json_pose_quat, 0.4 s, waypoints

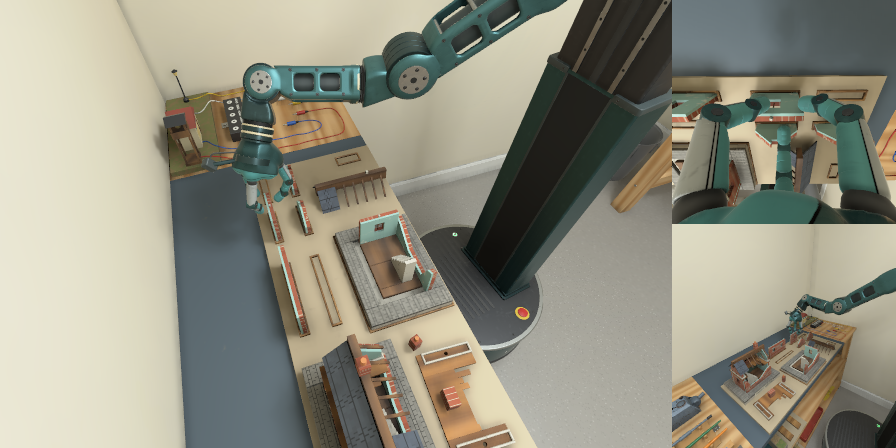R 636 -152 102, 8 -1 -100, -62 -78 -4, 40, tips 0 -28 153, 24 14 153, -25 14 153. Base. Camera 707 403 705, -24 -55 -80, -90 44 -4
{"arm": {"position": [0.636, -0.152, 0.102], "rotation": [0.007, -0.943, 0.331, -0.041], "gripper": 0.040, "thumb": [0.000, -0.028, 0.153], "index": [0.024, 0.014, 0.153], "middle": [-0.025, 0.014, 0.153]}, "base": [0.000, 0.000, 0.000]}

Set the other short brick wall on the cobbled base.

{"arm": {"position": [0.636, -0.152, 0.087], "rotation": [0.008, -0.944, 0.327, -0.044], "gripper": 0.035, "thumb": [0.000, -0.026, 0.153], "index": [0.022, 0.013, 0.153], "middle": [-0.023, 0.013, 0.153]}}
